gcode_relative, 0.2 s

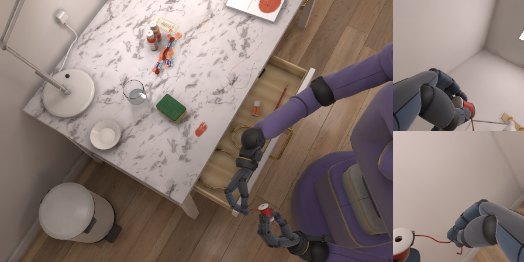R 582 -32 920, -11 97 -20, 99 8 -12, 0, tips 17 42 105, 26 39 106, 7 39 106. L 532 7 977, 24 -89 38, -84 -39 -38, 8, tips 19 -27 105, 26 -50 107, 7 -50 107. Camera 675 89 1976, -2 -34 -94, -97 25 -7

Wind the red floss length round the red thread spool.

T1 G91 G1 X-30.5 Y-8.1 Z-1.4 A1.7 B-2.0 C-7.6 S0.0
T2 G91 G1 X0.0 Y0.0 Z0.0 A0.0 B0.0 C0.0 S0.0
